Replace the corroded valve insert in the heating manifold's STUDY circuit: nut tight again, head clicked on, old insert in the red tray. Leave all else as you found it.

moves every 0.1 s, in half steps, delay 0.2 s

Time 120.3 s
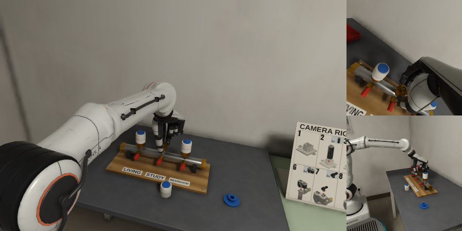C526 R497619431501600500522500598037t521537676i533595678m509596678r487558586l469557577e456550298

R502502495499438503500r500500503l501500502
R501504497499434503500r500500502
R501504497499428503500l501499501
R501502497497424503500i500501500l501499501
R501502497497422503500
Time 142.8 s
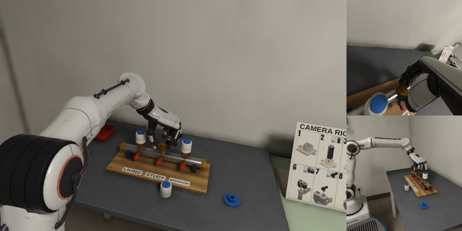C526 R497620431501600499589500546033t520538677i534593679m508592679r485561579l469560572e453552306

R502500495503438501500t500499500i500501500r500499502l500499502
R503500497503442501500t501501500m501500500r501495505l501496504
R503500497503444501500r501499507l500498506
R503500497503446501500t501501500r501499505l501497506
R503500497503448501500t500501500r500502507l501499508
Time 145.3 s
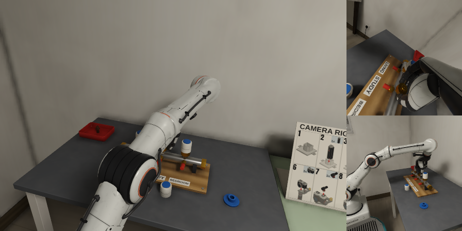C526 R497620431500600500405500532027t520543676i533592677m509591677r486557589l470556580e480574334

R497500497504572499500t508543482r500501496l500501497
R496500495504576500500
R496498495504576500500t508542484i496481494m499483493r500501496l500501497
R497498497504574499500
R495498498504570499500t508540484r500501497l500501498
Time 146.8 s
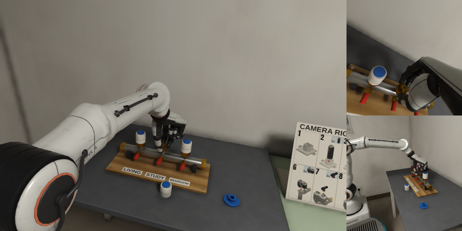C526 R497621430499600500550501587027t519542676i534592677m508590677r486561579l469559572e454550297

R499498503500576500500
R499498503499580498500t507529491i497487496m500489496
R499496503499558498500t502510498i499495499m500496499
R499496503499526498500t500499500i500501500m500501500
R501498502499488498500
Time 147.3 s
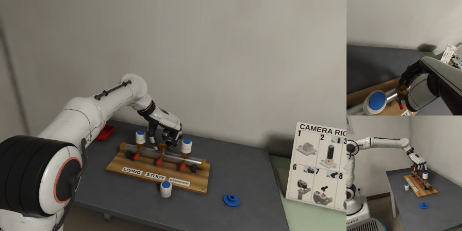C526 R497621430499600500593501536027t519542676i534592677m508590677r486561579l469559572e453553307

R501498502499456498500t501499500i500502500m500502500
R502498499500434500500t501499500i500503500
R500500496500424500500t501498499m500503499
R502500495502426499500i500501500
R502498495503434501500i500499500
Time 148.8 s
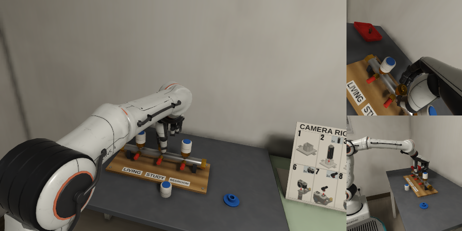C526 R497620431501600500486500599037t521537677i534595678m509595678r486558590l469556582e460552302

R500502496499424503500l501500501
R501502497497422503500r500499501
R501504497496428501500
R499506496496434501500t500501500i500501500r500500501
R498504494494448502500t500505500i500496500m500495500
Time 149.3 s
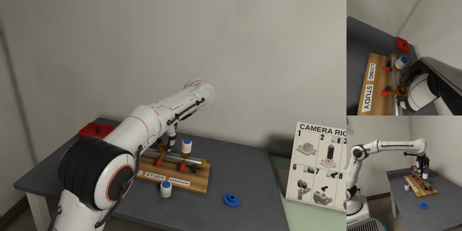C526 R497620431501600502430500572037t521537677i534595678m509596678r486557593l470555584e472561319

R498504494494468502500
R496502495497500503500t500505500
R497502497499534503500t500501500i499500500m501500500
R499502496498556501500t502519495i498493498m500493497r500500497l500500498
R499500496500568500500t505535487i497485495m499485493r500500496l500500496
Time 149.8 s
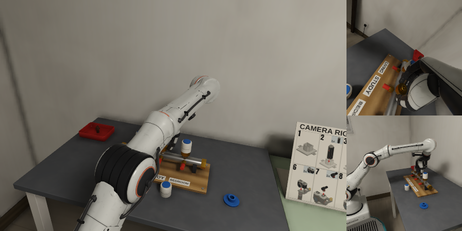C526 R497620431500600501406500535031t521539677i534593678m509592678r486557594l470556584e479572332

R499498496503574501500t506545481i497479493m499480491r500500496l501500496
R499498496504576500500m499481492r500500496l501501496
R497496497506576498500i497478493m499480492r500500496l501501496
R497496497506572498500r500500496
R497496499504568499500r500501496l500501497
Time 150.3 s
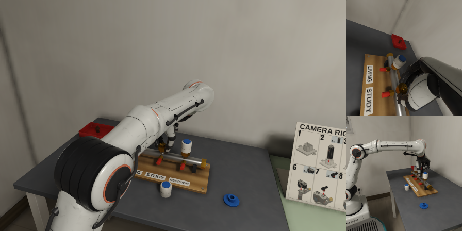C526 R497621431499600498445501583027t521543676i534592677m509590677r486557589l470556580e468557314

R497496499504562499500t505542483i497479493m499481492r500501496l500501497
R497496499504560499500t505541484i497480493m500482492r499501496l500501497
R498496501503556497500t505540485i497481494m500483493r499501496l500501497
R498494501503554497500t505539485i497482494
R498494501504554499500t505538486m499484493r500502498l500501498
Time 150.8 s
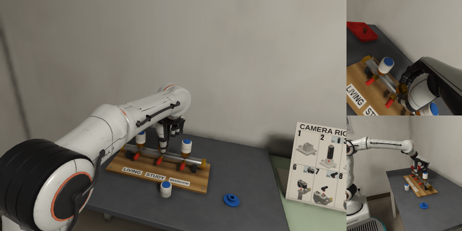C526 R497621430499600499505501600027t520543676i534591678m508590677r486558583l470558575e458551300

R498496501502554499500t505537486i498483494l500501499
R498496501501554497500t505536487i498483495r500502499
R498496501501560497500
R498496501501566497500
R499496503500574500500
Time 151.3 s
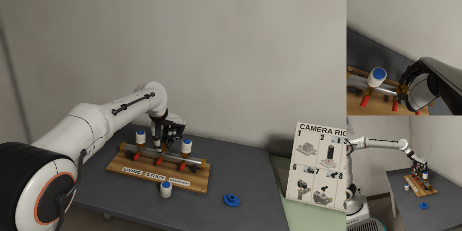C526 R497621430499600500554501584027t520542676i534591678m508590677r486560580l469559572e454550297

R501496502500582500500i497484495m500485494r499501499
R501496502499570498500t503518495i499492498m500492497r500501500
R501496502499540498500t501500500i500501500m500499500r500499500
R500496500499506498500t501499500m500501500r500499500
R500496500497472499500t501499500i500502500m500501500
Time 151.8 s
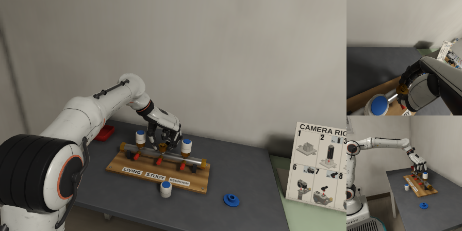C526 R497621431500600501595500530027t519542676i534591678m509590678r486560579l469559572e453553309

R502498499497444499500t501499500i500502500m500502500
R501500497500428500500t500498499i500503500m500502499
R500500496502422499500t500498499m500503499
R502498495503430501500i500501500
R502500495503438501500t500498500m500501500r500499502l500499502
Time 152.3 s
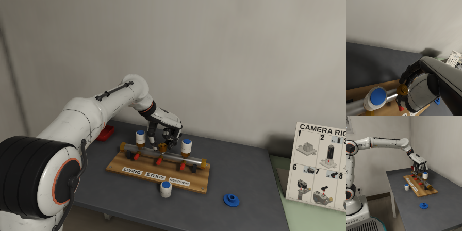C526 R496621431500600498581501559034t520538677i534594678m508594678r486559580l469559572e453551303

R503500497504442500500t501500501r500499506l501498505
R503500497503446501500r500499505l502496506
R503500497503446501500r500499509l501498507
R502502495501446502500l500500504
R502502495501448502500r500499506l500500504
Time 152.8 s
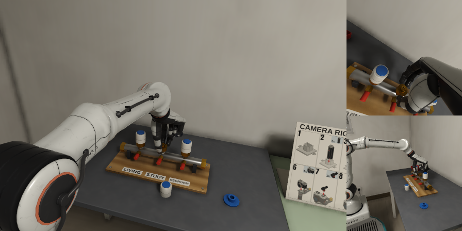C526 R497620431501600499538500593037t520536676i534595678m508596677r486558584l469558576e455550297

R501502497501446502500i500501500
R501502497501442502500r500500502l501500502
R501502497499436503500l501500502
R501502497497432503500
R501504497497426503500m501500501r500500501
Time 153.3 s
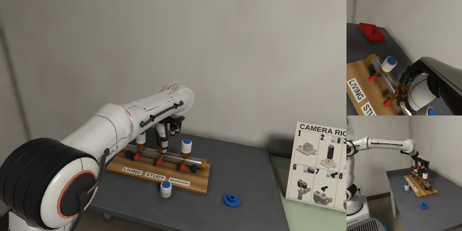C526 R497620431502600500479500598037t521537677i534596678m508595677r486557592l469556582e461552303

R500504496497420503500
R500504496497422503500
R499504496497430503500
R499504496496440501500t500504500i500497500m500496500l500500501
R499504496496458501500t500506500i500491500m500494500
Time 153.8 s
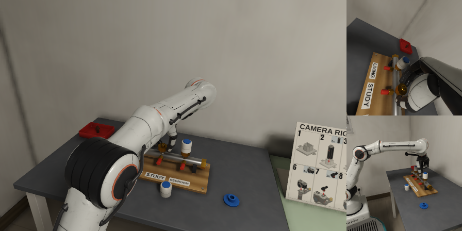C526 R497620431502600501425500566037t521537677i534596678m509596678r486557593l470556584e473563322

R496504495495478504500i500495500
R496504495494492502500t500501500i499499500m500499500
Rt502519494i498493497m499492496r500500498l500500498
R498504494498500501500t504535488i497484495m499485493r500500496l501500496
Rt505545481i497478492m499479490r500500496
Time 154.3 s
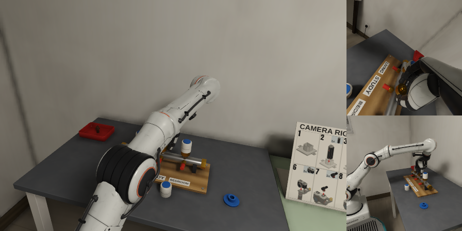C526 R497620431500600501405500531031t521539677i534593679m509591679r486557594l470556585e480574334

R498502494500506500500t505544482i497479493m499480491r500500496l501501496
R498502494500526500500i497478493m499479491r500500496l501501496
R496500495500546500500r500500496
R497500497502564499500r500501496l500501497
R499500496504574500500r500501496l500501497
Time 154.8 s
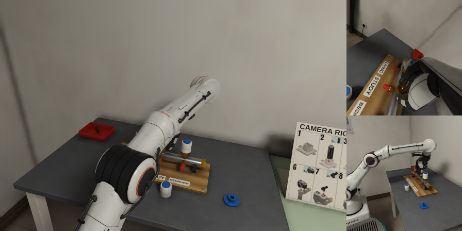C526 R497620431500600499408500538027t521543676i534592678m509590677r486557588l470557579e479571331

R499500496504578500500
R497500497504578499500t506542483i496480493m499481492r499501496l500501497
R497500497506574498500
R497498497506572498500t506541484i496481493r499501498l500501498
R497498499504566499500r500502498l500501498
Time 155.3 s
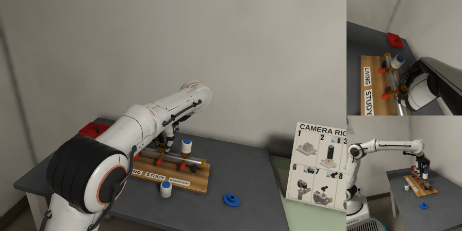C526 R497621431499600498452501588027t520542676i535591678m509590677r486558583l470558575e467556312

R497498499504562499500
R497498499503556497500
R498498501503554497500
R498498501504554499500t506542483i497479493r499501500
R498498501504552499500
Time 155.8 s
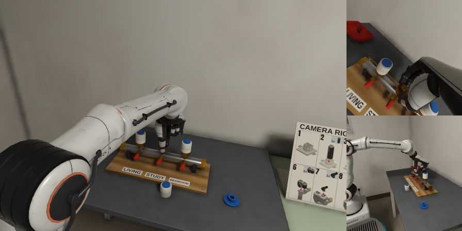C526 R497621431499600499512501599027t520542676i534591678m508590677r486560579l469560572e457551299

R498498501501556497500
R500498500499560498500
R500498500502566499500
R500496500502576499500t514540485i496481494
R500496500499572498500t517538486i496482494m500481492
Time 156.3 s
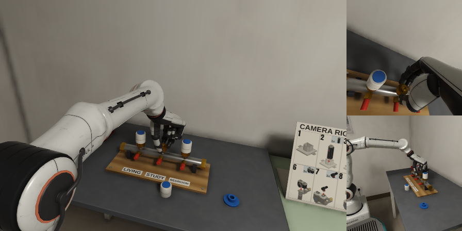C526 R497621431499600499561501579026t514543676i535590677m508590678r485561579l469560572e454550298

R500496500499556498500t519537486i496483494m500482492
R500496500499536498500t520536487
Rt521536488i496484495m499482493
R500498500497506499500t522535488
Rt523535488m498483493
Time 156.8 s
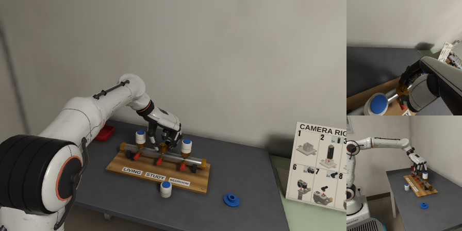C526 R497621431500600501593500536025t510544675i535589677m509591678r485561579l469560572e453553307

Rt522534488i496485495
Rt509520494i498492497m500490496
R503496497t496503499i500499500m501499500
Rt495500499i500501500m501500500
Rt496500500i500501500m500501500
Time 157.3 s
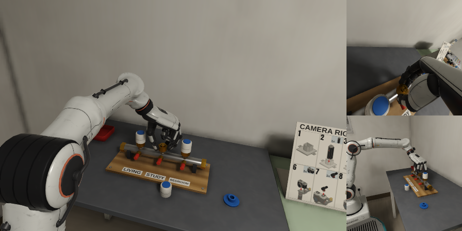C526 R496621431501600499594500535028t518542676i534590678m509592678r485561579l469560572e453553308

Rt498499499i500502499m500502499
Rt499499500i500502500
R499494498t501495500i500506500m500505500r500499502l500499502
R499476498t505495500m500504500r501496505
R502460493503504501500t506495500i499506500m500504500r500497509l501497507
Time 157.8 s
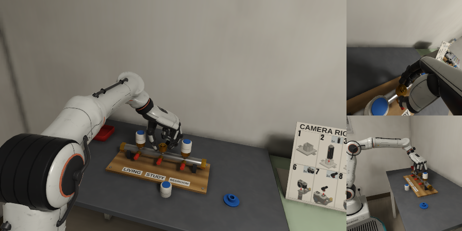C526 R497620431501600500594500534033t513539676i535593677m509594678r485561580l469560572e453553309

R501450487507510502500t505492500i499509500m500508499r500499506l501498504
R502454473511514500500t503493501m500507500r500500504l501498508
R503466454513518501500r500500503l501499506
R505484436515522500500t501498500r500499504l501499506
R507502420518526502500t501500500r500500503
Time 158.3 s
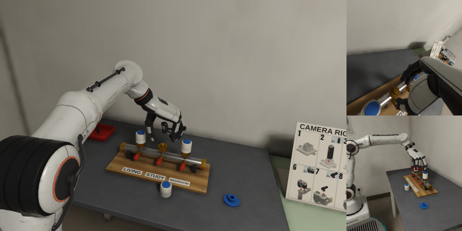C526 R497609427500600506597498526055t520528676i534605678m509604678r486557588l469556580e452552305

R507518414520528501500r500500503
R506528412520530501500
R506538416518530502500r500500502
R505546419518530502500
R504550428518528502500
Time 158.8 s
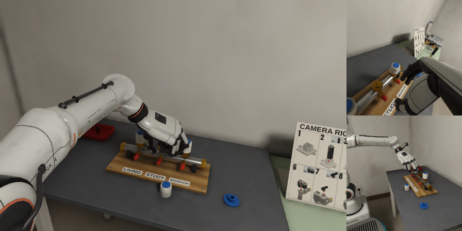C526 R499610409503597523600497502056t521528677i534605678m509605678r486557593l470555585e449548282

R504552438515526500500
R502548456511522500500
R501540474507516502500
R501526487504508500500
hold
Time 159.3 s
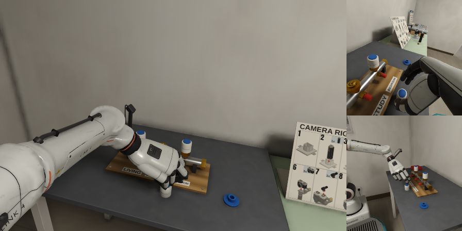C526 R500624391511591539597499475056t521528677i534605678m509605678r486557594l470555585e447549266

hold
hold
hold
R504514499t500505500i500496500m500495500
R507528497
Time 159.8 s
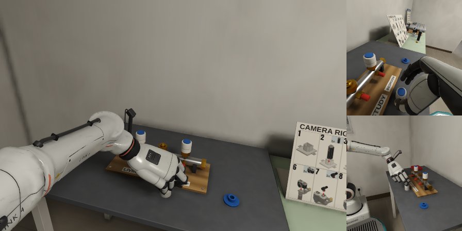C526 R500626391512591540596500473056t521528677i534605678m509605678r486557594l470555585e447549265

R509540496t500505500m500495500
R507544495t500504500i500496500m500495500
R503538497t500504500m500495500
R501530497t500504500i500496501m500495500
R501518497t500504500i500496501m500495500
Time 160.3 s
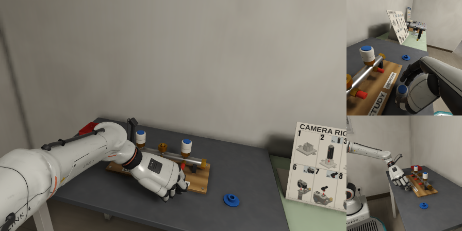C526 R502635390511591540596500473044t521534677i534600678m509598678r486557594l470555585e447549268

Rt500504500i500496500m500495500
Rt500499500i500493500m500499500
Rt500499500i500493500
hold
Rt501509498i499496498m500495498
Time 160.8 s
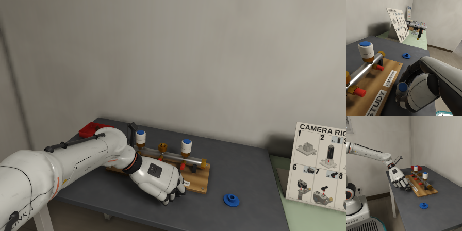C526 R502638390512591540596500473036t521536677i534593678m509594679r486557594l470555585e447549269

Rt502525494i498490497m499489496r500501497l500501497
Rt504538487i498484494m499483493r500500496l501500496
Rt504538487i498482494m499483493r500500496l501501496
Rt503532490i498484495m499484494r500500496l501501496
Rr500500496l501501496
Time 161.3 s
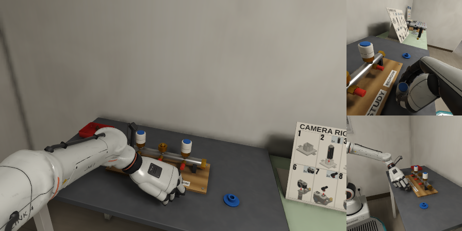C526 R502638390512591540596500473031t522539676i534591678m509592677r486557591l470556582e447549269

Ri497484495r500501496
R501500497r500501496l500501497
R501488497r500501496l500501497
R500472500
R500458511500498500500r499501496l500501497
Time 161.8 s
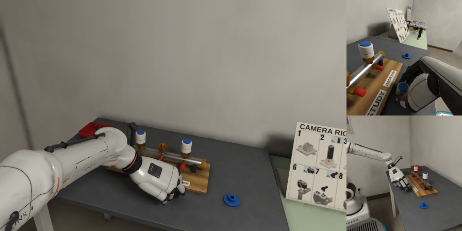C526 R502637390512591540596500473031t522539676i534591678m508592678r486558585l470558576e447549269

R499448524500494500500
R495440543500490500500
R493436559500490500500r500502499l500501499
R493438569500490500500t503533489i497482494
R492442572501488502500t503538487i497480494m500481493
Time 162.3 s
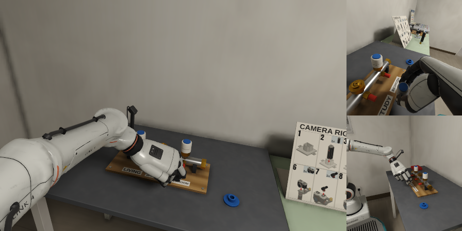C526 R501624398510591540597500478031t521539676i534591678m508592678r486559580l469559573e447549270

R492448574503488501500t504542484i497478492m500479491r499502499
R491452576502488499500t504544483i497477492
R492464574502490499500m499478490
R492476568504492500500
R494494550504492500500
